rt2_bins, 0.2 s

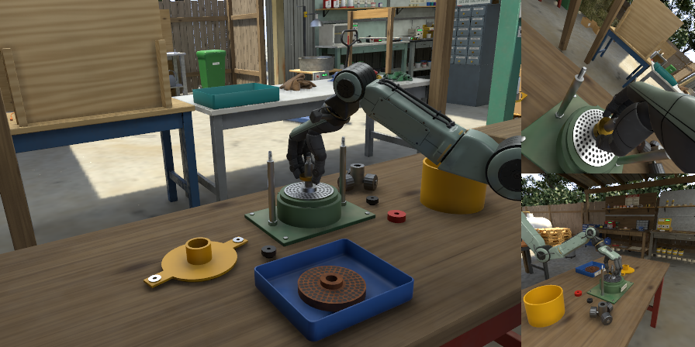R 757 19 118, 3 -1 -100, 96 -28 3, 37, tips 20 26 148, 28 82 150, 5 82 150, -17 77 145. Camera 217 865 459, 60 -74 -32, -79 -62 -4

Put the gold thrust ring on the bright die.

0 128 128 117 128 128 128 207 128 128 128 128 128 128 128 128 128 128 128 128
